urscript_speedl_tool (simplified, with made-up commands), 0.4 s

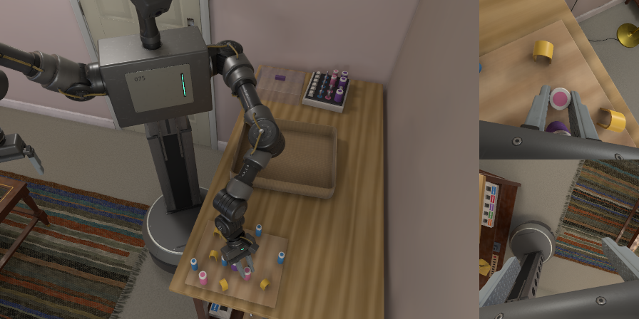R -590 723 576, 0 100 0, -96 0 -29, 110. L 31 1137 490, 28 87 -41, -83 0 -56, 25. Base. Camera 1194, 0 75 66, 100 -1 0

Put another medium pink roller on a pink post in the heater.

right: speedl(in_tool([0.000, 0.000, 0.000, 0.00, 0.00, 0.00]), a=5)
right: rq_move(0)
left: speedl(in_tool([0.014, -0.002, -0.024, 0.01, -0.01, -0.02]), a=5)
left: rq_move(211)
set_base([0.000, 0.000, 0.000])
